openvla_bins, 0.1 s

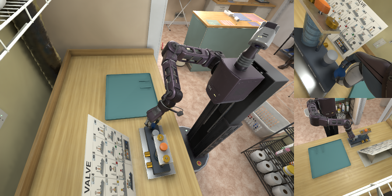R 31 140 731, -9 65 76, -87 32 -37, 23, tips 13 21 104, 20 56 105, 5 57 105, -8 36 47, -18 35 43. Base. Camera 723, 9 -65 -76

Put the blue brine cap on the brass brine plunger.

128 128 128 128 128 128 76 129 126 128 128 130 128 128 130 128 128 128 128 128 128 128 128 128 128
